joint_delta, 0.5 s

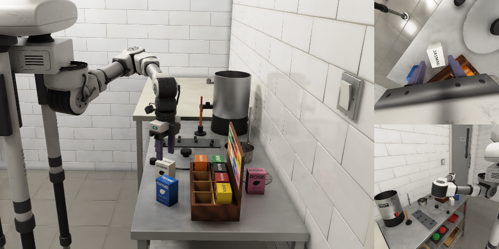R joints -65 101 86 139 79 84 -40, 552 -29 108, 0 0 -100, 56 83 0, 55. Torso joints 588. Base. Camera 590 -1136 607, 3 94 -34, 100 -2 2

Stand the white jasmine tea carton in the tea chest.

R506490533503532486489497
